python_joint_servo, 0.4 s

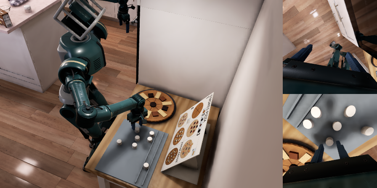R joints 101 68 -116 116 -92 75 -85, 393 -310 62, -1 0 -100, -74 -68 0, 42. L joints 47 131 -36 127 122 -87 40, 221 444 264, 1 0 -100, 52 -85 0, 110. Torso joints 408. Base. Camera 459 -1181 1176, -4 71 -70, 100 8 3
right.servo_j([1.768, 1.181, -2.018, 2.016, -1.612, 1.303, -1.491])
right.gripper.move(0.042)
left.servo_j([0.813, 2.285, -0.637, 2.223, 2.121, -1.510, 0.701])
left.gripper.move(0.110)
torso.move(0.408)
base.move(0.000, 0.000, 0.000)

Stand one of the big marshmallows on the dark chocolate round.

right.servo_j([1.754, 1.175, -2.021, 2.008, -1.621, 1.289, -1.491])
right.gripper.move(0.039)
